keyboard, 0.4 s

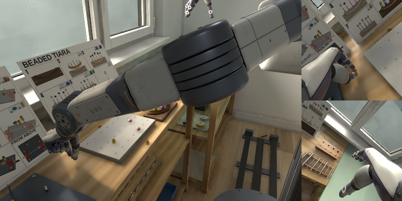R 226 119 1152, 0 100 0, -89 0 45, 96, tips 15 -12 123, 21 106 124, 4 106 125, -13 107 122, -28 104 102. L -234 438 544, 6 99 8, 80 0 -60, 1, tips 15 -36 125, 16 -59 126, 6 -44 71, -10 -40 63, -22 -40 57. Base. Camera 475, 0 44 90, 100 1 0

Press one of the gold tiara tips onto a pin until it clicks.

L> d33 r22 w37 e1 x1
